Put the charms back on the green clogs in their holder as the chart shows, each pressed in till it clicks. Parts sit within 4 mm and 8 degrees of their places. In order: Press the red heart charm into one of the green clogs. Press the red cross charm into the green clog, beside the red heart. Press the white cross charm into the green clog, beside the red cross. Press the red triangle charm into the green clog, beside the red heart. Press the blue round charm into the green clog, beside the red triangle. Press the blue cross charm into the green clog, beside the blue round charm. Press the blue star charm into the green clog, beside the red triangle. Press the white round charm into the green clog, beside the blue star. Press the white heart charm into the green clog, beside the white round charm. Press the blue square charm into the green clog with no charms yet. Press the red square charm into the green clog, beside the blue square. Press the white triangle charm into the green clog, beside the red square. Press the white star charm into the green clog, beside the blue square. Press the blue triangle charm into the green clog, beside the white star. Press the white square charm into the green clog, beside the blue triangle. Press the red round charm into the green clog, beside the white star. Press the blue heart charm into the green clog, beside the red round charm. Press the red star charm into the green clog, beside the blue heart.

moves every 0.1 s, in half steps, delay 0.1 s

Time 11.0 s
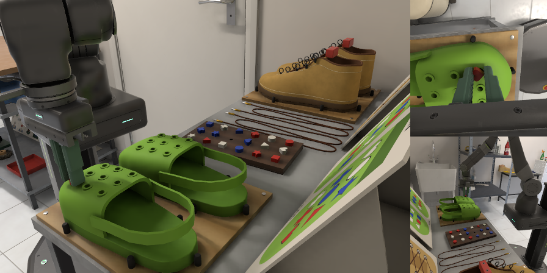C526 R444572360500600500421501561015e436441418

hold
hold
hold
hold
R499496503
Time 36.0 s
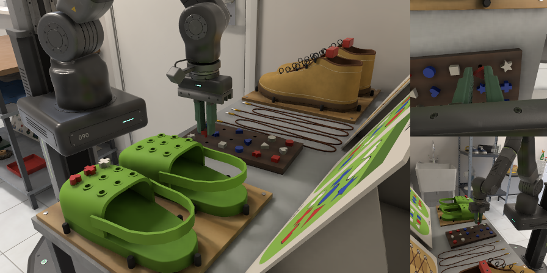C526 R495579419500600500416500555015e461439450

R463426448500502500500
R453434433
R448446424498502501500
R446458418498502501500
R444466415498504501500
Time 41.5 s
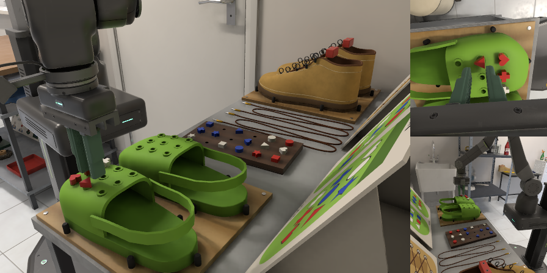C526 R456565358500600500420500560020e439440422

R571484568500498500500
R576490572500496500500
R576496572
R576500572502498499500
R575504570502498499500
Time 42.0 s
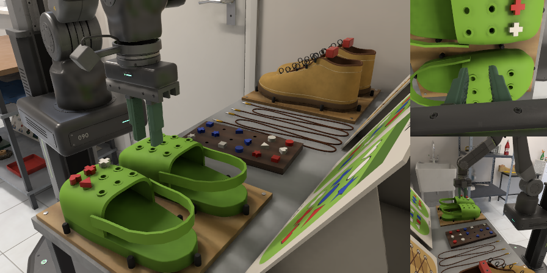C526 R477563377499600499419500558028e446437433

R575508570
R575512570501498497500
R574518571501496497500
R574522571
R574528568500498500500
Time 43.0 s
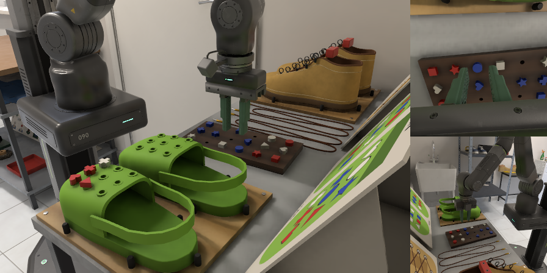C526 R512579410499600500417500555028e471446445

R507524507
hold
hold
hold
R497500499
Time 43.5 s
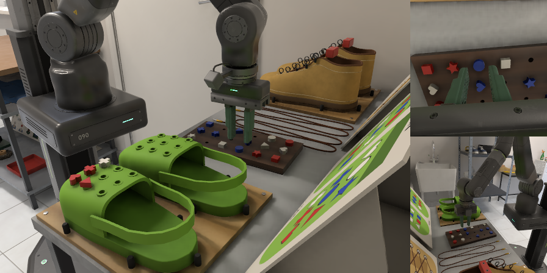C526 R514582410501600500416500554028e473447444

hold
R497508499
R497524499
R498530501
R498524501
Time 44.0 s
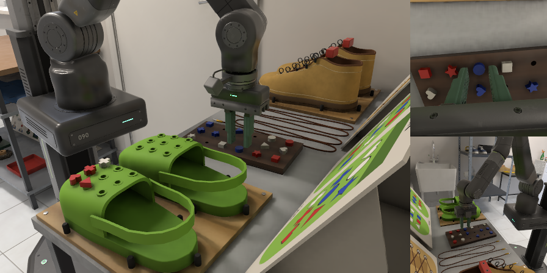C526 R513587410500600500416500554028e476450443

R498514501
hold
hold
R497498499500498500472
hold
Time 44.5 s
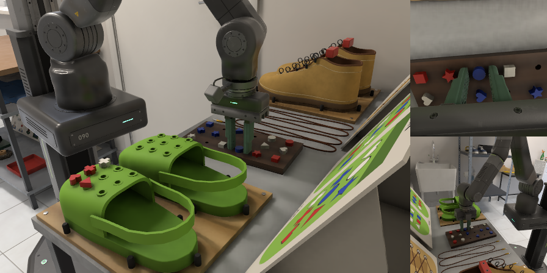C526 R513589410500600500416500554028e477451443

R498498501
hold
hold
hold
R497496499
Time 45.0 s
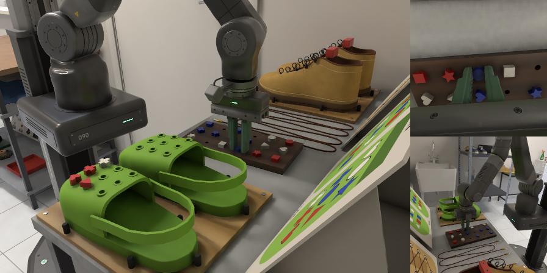C526 R513589410500600500416500554016e477451443

R497484499
R497470499
R492452496500502500500
R482438488
R466428474500502500500
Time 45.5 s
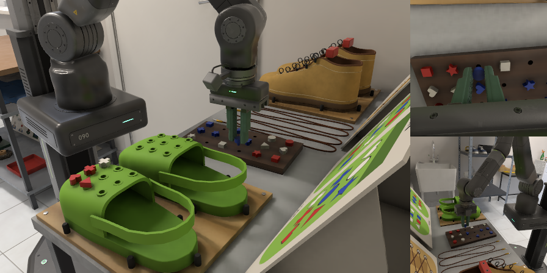C526 R512579409500600500416500554016e470445444

R452428460500502500500
R440438449
R434450443499502503500
R430460441499504503500
R426466439
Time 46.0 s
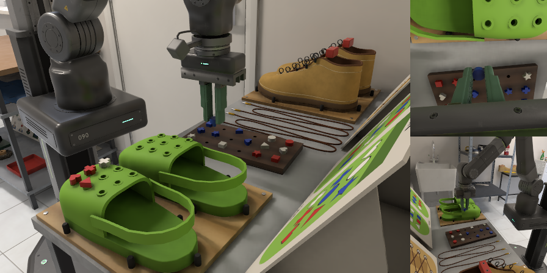C526 R496564396500600500417500556016e454437442

R425472437500502500500
R424480435
R424486435498502501500
R424490435498504501500
R424494435
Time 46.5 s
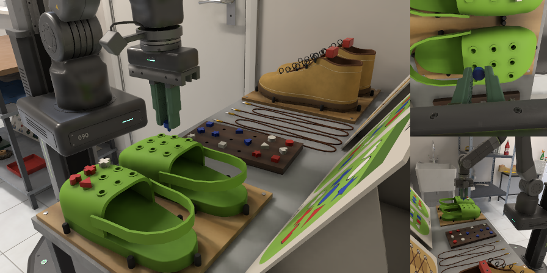C526 R476559378500600500419500558016e444435436

R424500435
R426508439498502501500
R434514443498504501500
R447518456
R463520469
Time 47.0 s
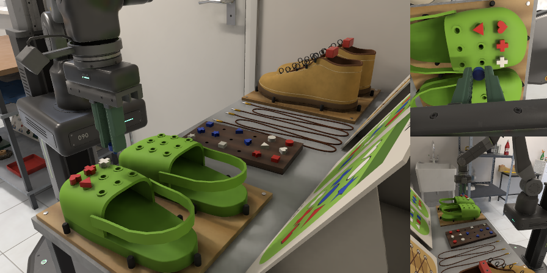C526 R458562362500600500420500560016e439438426

R481512486
R493502497
hold
R499498503500502500500
hold
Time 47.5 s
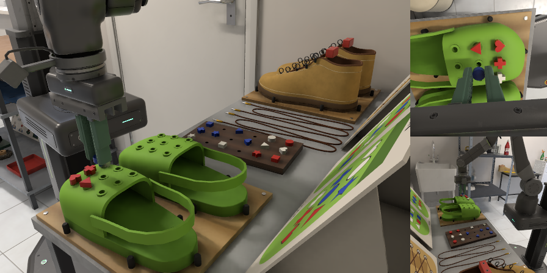C526 R455563360500600500420500560016e438439424

hold
R501514502
R500530500
R498532501
R498526501
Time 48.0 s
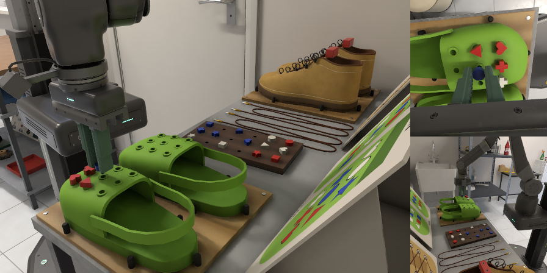C526 R455568360500600500421500561016e440441420

R499520503
R499518503
R498514501
R498512501
R498502501
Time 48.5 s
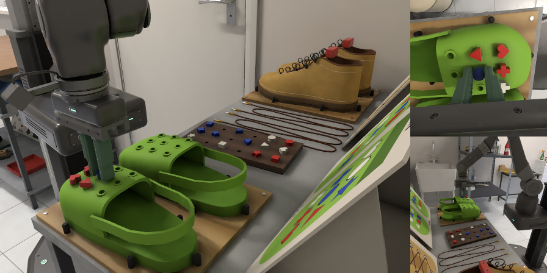C526 R455570360500600500420500561016e441442419

R498492501
R499488503
R499490503
hold
hold
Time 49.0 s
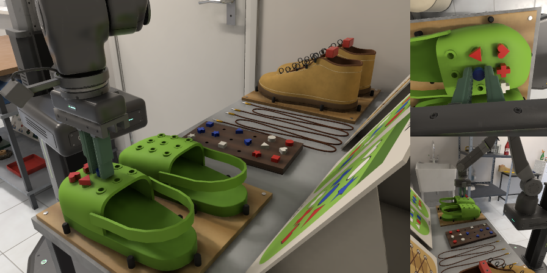C526 R455569360500600500421500561016e440441420

R499502503
R499506503500500500510
R499504503500500500506
hold
hold
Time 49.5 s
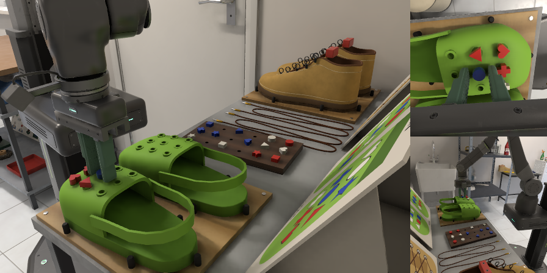C526 R455570360500600500421500561022e441442419

R498496501
R498488501
R502478506
R514474529500498500500
R526474554500498500507
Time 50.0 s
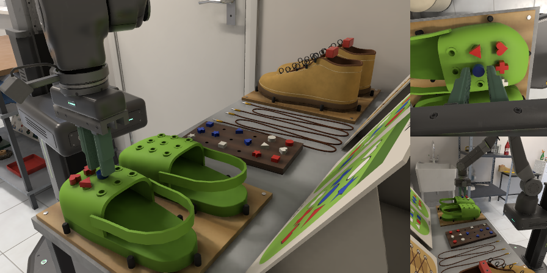C526 R457567363500600500420500560022e440440423

R535480578500498500500
R542488589500498500500
R546494594500498500500
R544498596500498500500
R543502594502496499500
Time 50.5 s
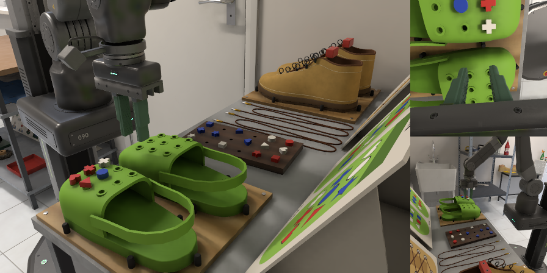C526 R468564385499600500419500559029e441434438

R545506593
R545508593
R544512596500498500500
R545516593
R545520593502498499500
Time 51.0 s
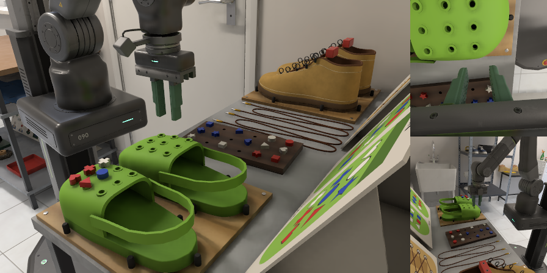C526 R480567410499600499418499557029e445432450

R544526591
R541532588502496499500
R539542580
R534548569
R524550547501498497500
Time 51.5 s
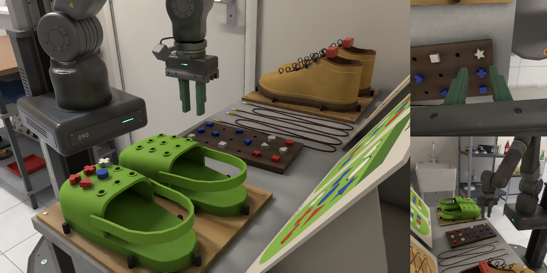C526 R491576432499600500417499555029e457436458

R512544526
R505526511502498499500
hold
hold
R497500499
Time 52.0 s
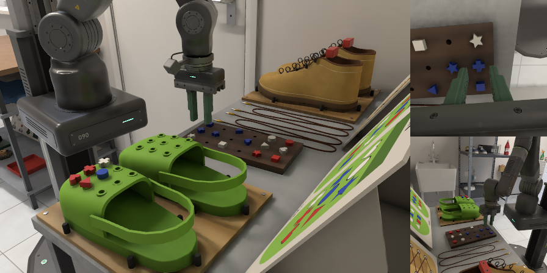C526 R492582436500600500416500554029e463439458

R497502499
R497516499
R497530499
R498530501
R498520501
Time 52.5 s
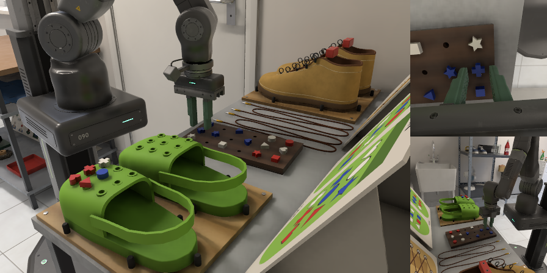C526 R492587436500600500416500554029e469442457

hold
hold
R499498498500500500471
hold
hold
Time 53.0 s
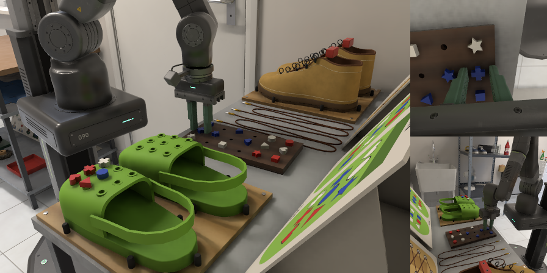C526 R492589436500600500416500554029e470443457

R498500501
hold
hold
R498498501
R498486501
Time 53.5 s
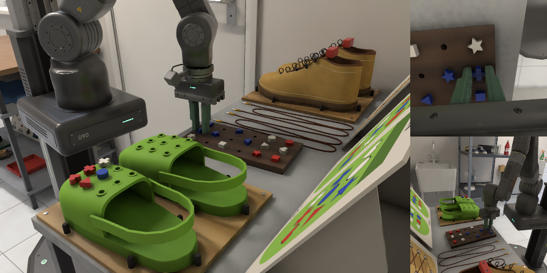C526 R492589436500600500416500554018e470443457

R498470497
R494448487500502500500
R486432476
R475426452500502500500
R465430429500504500500
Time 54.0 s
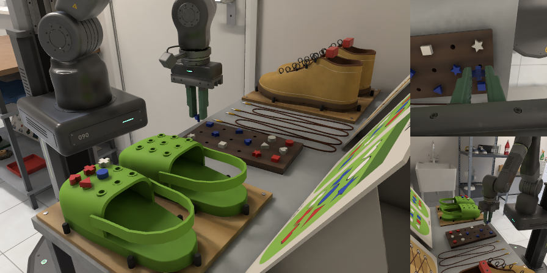C526 R490575430500600500416500555018e454435457

R460442414
R456454404498502501500
R454464401498502501500
R453472399498504501500
R451478398
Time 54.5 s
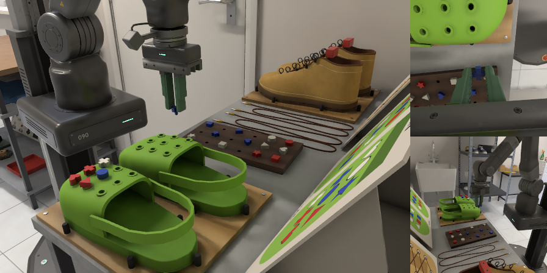C526 R478562406500600501418500557018e441431449

R450484396498502501500
R450492396498502501500
R450498396498504501500
R454504401
R458510408498502501500
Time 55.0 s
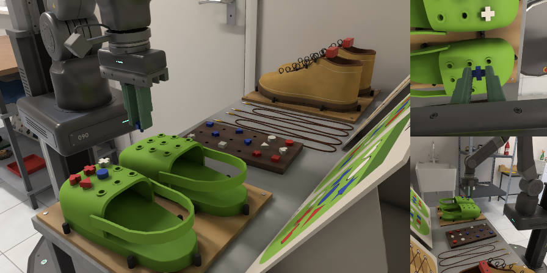C526 R465560378500600501420500560018e439434436

R466516427498502501500
R475516447498504501500
R487510473
R494504492
hold
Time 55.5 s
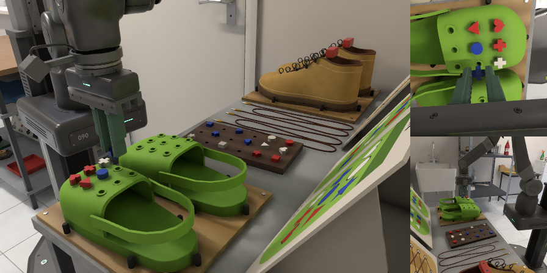C526 R460563366500600500421500561018e440438427

hold
R501514502
R501530502
R499532503
R499526503
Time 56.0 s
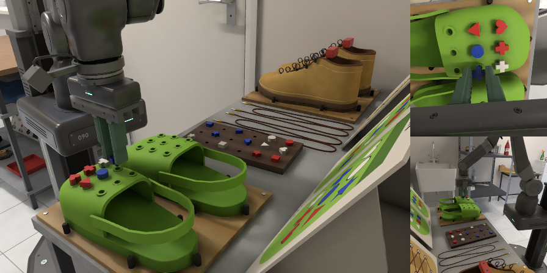C526 R460568366500600500421500561018e442440424

R498522501
R498520501499500498500
R500516500
R500514500
R500504500
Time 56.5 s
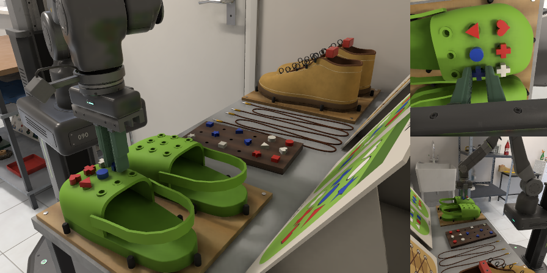C526 R460570366500600500421501561018e442440423

R500494500
R500492500
hold
hold
hold
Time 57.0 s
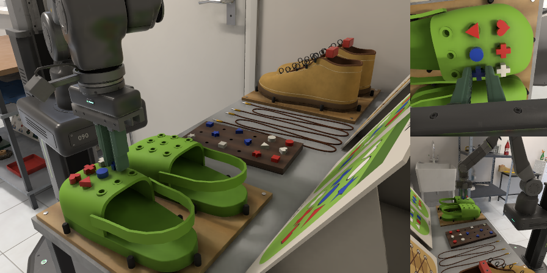C526 R460570366500600500421500561018e442440423

R498500501
R498504501500500500510
R499504503500500500505
hold
hold
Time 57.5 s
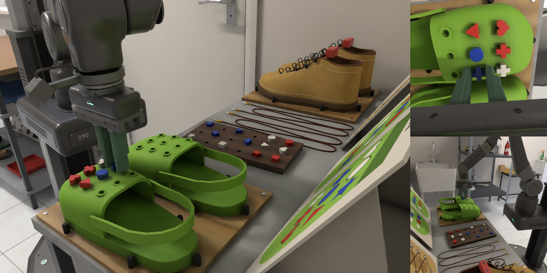C526 R460570366500600500421500561028e442440423

hold
hold
R498496501
R498486501
R502476506
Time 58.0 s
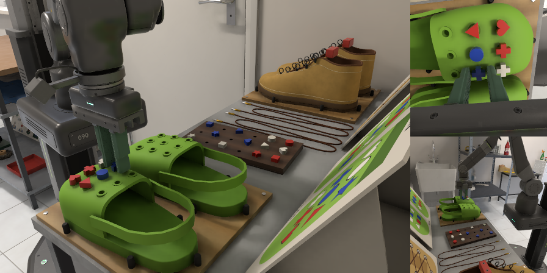C526 R460569366500600500421500561023e442440423

R516474528500498500500
R534478554500498500506
R548484576500498500500
R554490589500498500500
R556496592500496500500
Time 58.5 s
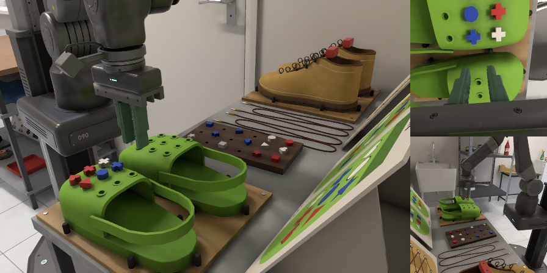C526 R469565381500600500420500560029e443436435

R558502591
R558506591500498500500
R558510591500498500500
R556516592502496499500
R557520589
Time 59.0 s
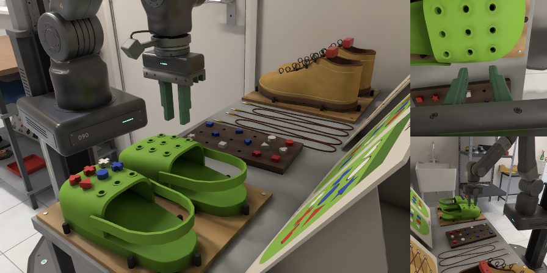C526 R485567405499600499418500557029e448434447

R556526588502498499500
R555532586500498500500
R550540579500496500500
R543548568
R529550548502498499500
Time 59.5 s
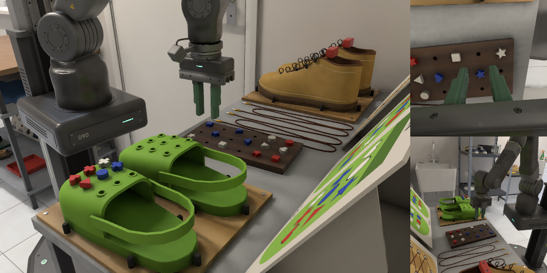C526 R499576427499600499417500555029e461438455

R516544528502498499500
R507526510
hold
hold
hold
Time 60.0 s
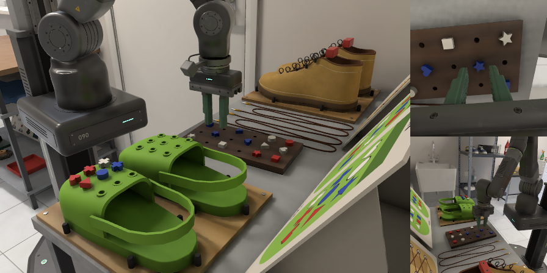C526 R501582430499600500416500555029e468442455

R498500501
hold
R497508499
R497524499
R499532498
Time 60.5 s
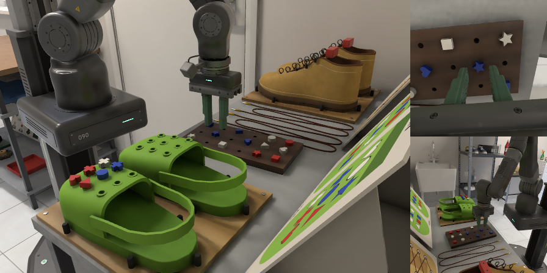C526 R501585430499600500416500555029e470443455

R500526500
R498514501
hold
hold
R499498498499500498471
